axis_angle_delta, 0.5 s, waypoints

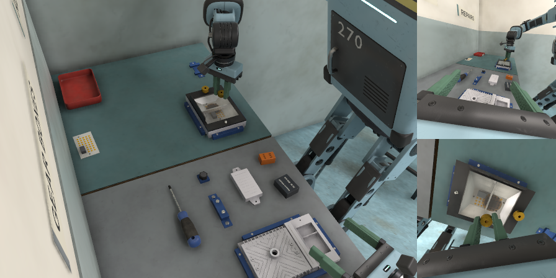R 343 -270 83, 0 1 -100, 53 -85 0, 25. L 395 335 184, 27 -96 -7, -96 -25 -16, 110. Base. Camera 801 574 873, -31 -62 -72, -91 42 2

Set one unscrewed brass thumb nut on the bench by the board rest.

right position: -3.2 -11.2 -1.9; rotation: 0.00 0.01 -1.00 27.5; gripper: 0.0
left position: 0.0 0.0 0.0; rotation: -0.07 1.00 0.00 0.2
base: 0.0 0.0 0.0
